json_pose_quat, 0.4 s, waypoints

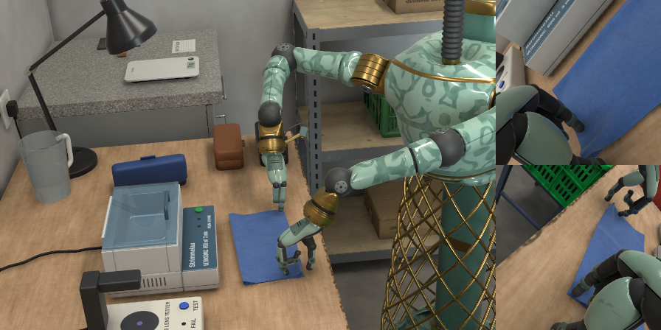R 343 -261 16, -8 -7 -99, 75 66 -11, 21, tips 13 16 104, 13 63 105, 5 37 62. L 523 -71 15, 0 9 -100, -78 62 6, 21, tips 13 -16 105, 12 -63 106, 5 -37 62. Camera 1432 664 867, -65 -60 -47, -66 75 -6
{"right": {"position": [0.343, -0.261, 0.016], "rotation": [0.021, -0.412, -0.910, 0.048], "gripper": 0.021, "thumb": [0.013, 0.016, 0.104], "index": [0.013, 0.063, 0.105], "middle": [0.005, 0.037, 0.062]}, "left": {"position": [0.523, -0.071, 0.015], "rotation": [0.020, -0.433, 0.900, 0.042], "gripper": 0.021, "thumb": [0.013, -0.016, 0.105], "index": [0.012, -0.063, 0.106], "middle": [0.005, -0.037, 0.062]}}

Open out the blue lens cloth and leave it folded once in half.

{"right": {"position": [0.343, -0.261, 0.027], "rotation": [0.022, -0.413, -0.909, 0.049]}, "left": {"rotation": [0.019, -0.433, 0.900, 0.043], "index": [0.012, -0.063, 0.105]}}
